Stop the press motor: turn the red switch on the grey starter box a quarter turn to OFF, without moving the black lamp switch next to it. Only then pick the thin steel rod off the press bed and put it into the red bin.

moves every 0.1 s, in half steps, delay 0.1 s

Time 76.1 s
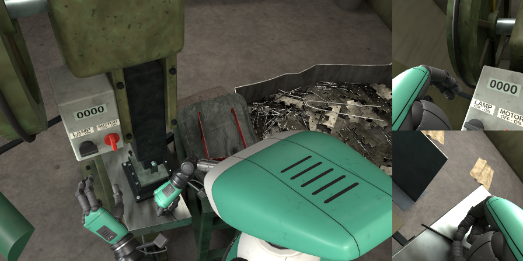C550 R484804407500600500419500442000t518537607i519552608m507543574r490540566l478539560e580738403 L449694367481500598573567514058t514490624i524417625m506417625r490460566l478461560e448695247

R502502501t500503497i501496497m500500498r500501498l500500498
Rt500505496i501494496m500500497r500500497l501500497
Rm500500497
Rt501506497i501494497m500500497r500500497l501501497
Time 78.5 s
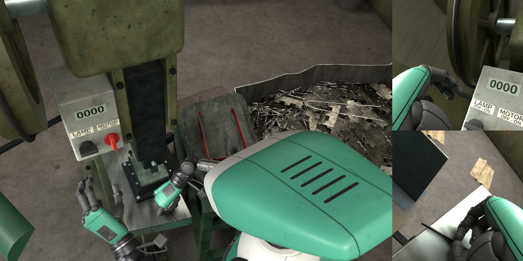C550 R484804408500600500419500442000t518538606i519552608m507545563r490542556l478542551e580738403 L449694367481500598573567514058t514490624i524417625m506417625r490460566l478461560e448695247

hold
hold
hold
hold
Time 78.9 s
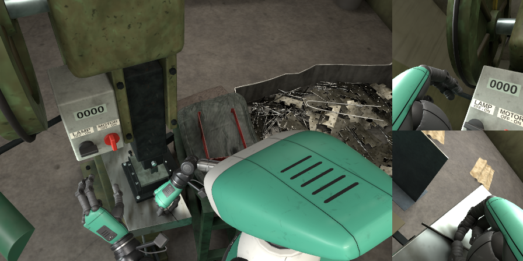C550 R484804408500600500419500442000t518538606i519552608m507545563r490542556l478542551e580738403 L449694367481500598573567514058t514490624i524417625m506417625r490460566l478461560e448695247

hold
hold
hold
hold
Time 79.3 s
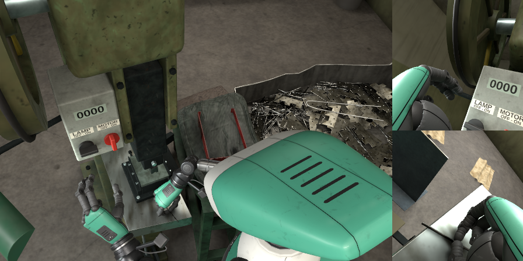C550 R484804408500600500419500442000t518538606i519552608m507545563r490542556l478542551e580738403 L449694367481500598573567514058t514490624i524417625m506417625r490460566l478461560e448695247

hold
hold
hold
hold
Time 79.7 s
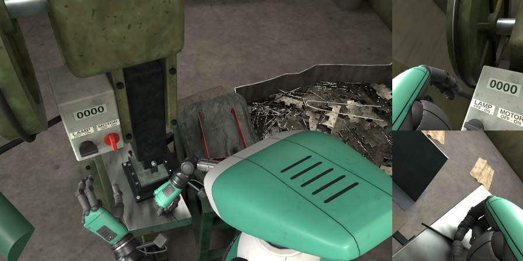C550 R484804408500600500419500442000t518538606i519552608m507545563r490542556l478542551e580738403 L449694367481500598573567514058t514490624i524417625m506417625r490460566l478461560e448695247

hold
hold
hold
hold
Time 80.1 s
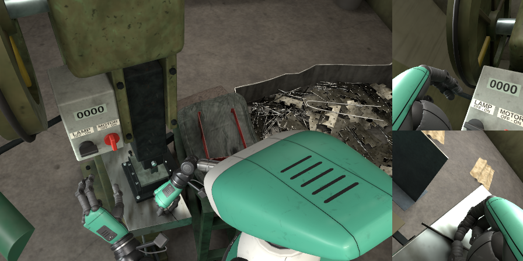C550 R484804408500600500419500442000t518538606i519552608m507545563r490542556l478542551e580738403 L449694367481500598573567514058t514490624i524417625m506417625r490460566l478461560e448695247

hold
hold
hold
hold
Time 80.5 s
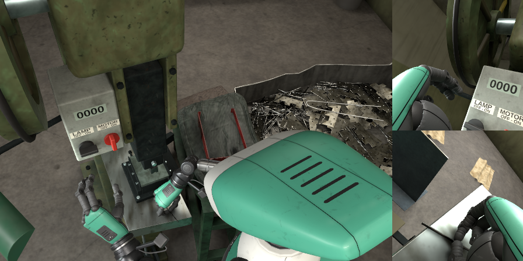C550 R484804408500600500419500442000t518538606i519552608m507545563r490542556l478542551e580738403 L449694367481500598573567514058t514490624i524417625m506417625r490460566l478461560e448695247

hold
hold
hold
hold
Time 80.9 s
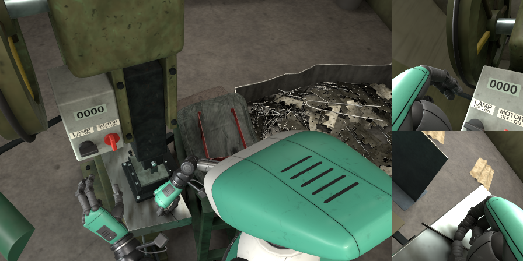C550 R484804408500600500419500442000t518538606i519552608m507545563r490542556l478542551e580738403 L449694367481500598573567514058t514490624i524417625m506417625r490460566l478461560e448695247

hold
hold
hold
hold
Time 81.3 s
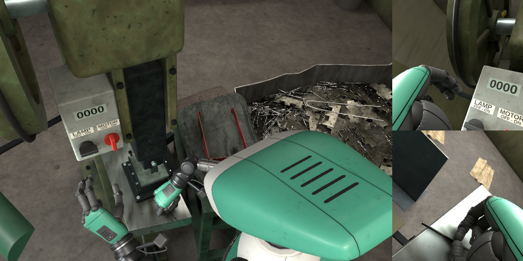C550 R484804408500600500419500442000t518538606i519552608m507545563r490542556l478542551e580738403 L449694367481500598573567514058t514490624i524417625m506417625r490460566l478461560e448695247

hold
hold
hold
R503498497
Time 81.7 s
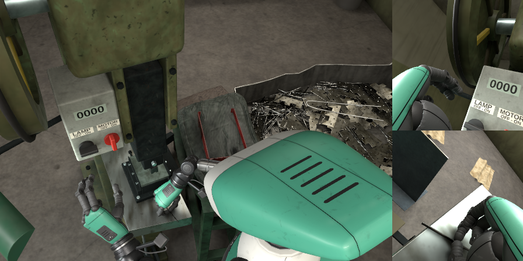C550 R484804408500600500419500442000t518538606i519552608m507545563r490542556l478542551e580738403 L449694367481500598573567514058t514490624i524417625m506417625r490460566l478461560e448695247

R507498492
R511496488
R513490485
R516470485
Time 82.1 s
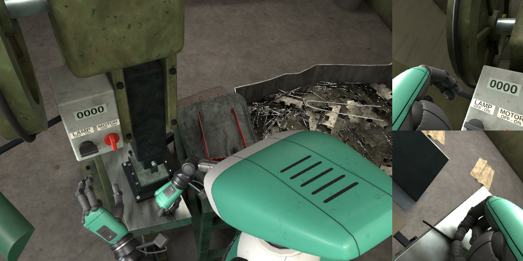C550 R485804406500600500419500442000t518538606i519552608m507545563r490542556l478542551e582738403 L449694367481500598573567514058t514490624i524417625m506417625r490460566l478461560e448695247

R519448485
R525420487497498500500
R531400492497494500500
R534390501497492500500
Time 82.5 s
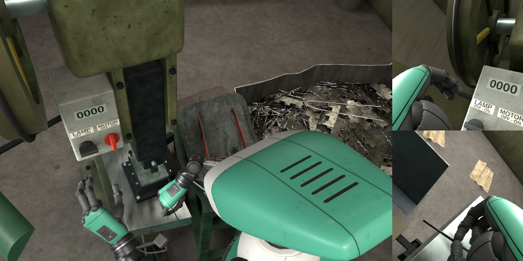C550 R489794403500600500419500442000t518538606i519552608m507545563r490542556l478542551e588736404 L449694367481500598573567514058t514490624i524417625m506417625r490460566l478461560e448695247

R536390507497492497500
R541392517494492498500
R546396527494490498500
R557410542494486498500
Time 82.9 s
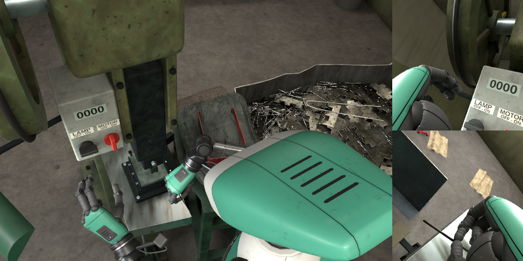C550 R496772404500600498422499437000t518538606i519552608m507545563r490542556l478542551e595729411 L449694367481500598573567514058t514490624i524417625m506417625r490460566l478461560e448695247

R566424555493484499500e537456527
R576444569491482498500e540460519
R579462577491480498500
R581478584491480498500
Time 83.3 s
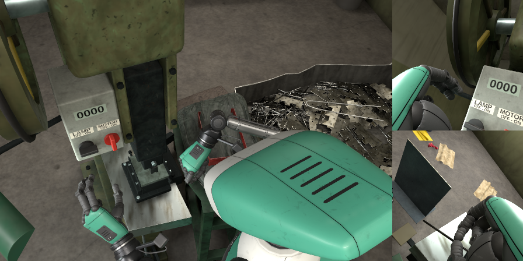C550 R509756414501600494429497430000t518538606i519552608m507545563r490542556l478542551e604720417 L449694367481500598573567514058t514490624i524417625m506417625r490460566l478461560e448695247

R580490588491482498500
R576498593491480498500
R568504599491478498500
R557508605491476498500
